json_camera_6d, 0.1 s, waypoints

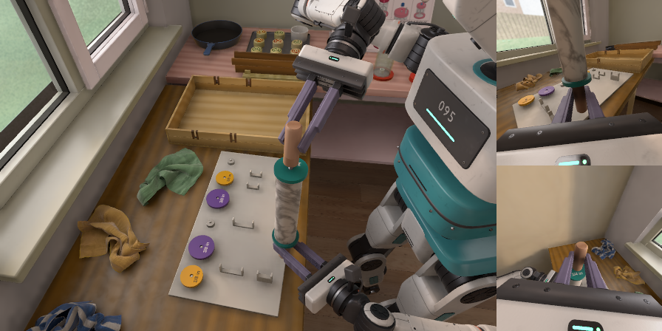R 79 -43 571, -49 87 -11, -81 -40 42, 26. L 86 189 810, -59 -43 68, 80 -46 40, 27. Base. Camera 808, -3 -69 -73
{"right": {"position": [0.079, -0.043, 0.571], "rotation": [-0.320, -0.296, -0.900, -0.811, -0.405, 0.421], "gripper": 0.026}, "left": {"position": [0.086, 0.189, 0.810], "rotation": [-0.140, -0.776, -0.615, 0.795, -0.458, 0.397], "gripper": 0.027}, "base": [0.000, 0.000, 0.000]}

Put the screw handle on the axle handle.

{"right": {"position": [0.081, -0.039, 0.575], "rotation": [-0.322, -0.289, -0.902, -0.812, -0.405, 0.420], "gripper": 0.014}, "left": {"position": [0.086, 0.187, 0.808], "rotation": [-0.133, -0.783, -0.608, 0.797, -0.449, 0.404], "gripper": 0.014}, "base": [-0.001, 0.000, 0.000]}
